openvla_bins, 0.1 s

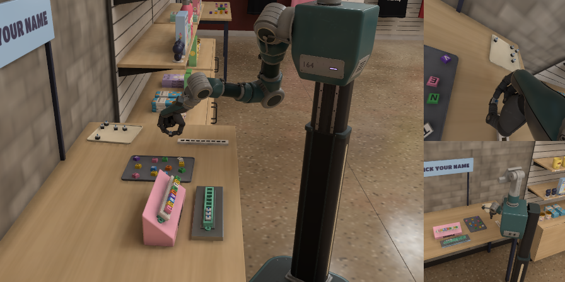R -146 -20 1572, -2 91 41, -90 -20 39, 3, tips 18 33 107, 18 58 108, 7 45 63, -10 42 56, -21 42 51. Base. Camera 678, 2 -91 -41

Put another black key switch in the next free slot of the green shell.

143 134 113 128 123 126 0 128 128 128 128 128 128 128 128 128 128 128 128 128 128 128 128 128 128
